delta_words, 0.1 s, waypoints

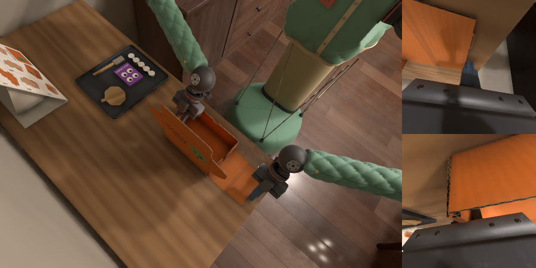R 3 841 440, -37 85 -39, 72 0 -69, 9. L 279 851 166, -40 82 -41, 71 0 -70, 0. Base. Camera 866, 10 90 42, 99 -11 0

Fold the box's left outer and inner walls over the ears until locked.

R left 1 down 9 near 2 tipnear 2 cw 1 tipleft 2 close 9 L left 5 up 4 away 5 tipaway 0 B500500500
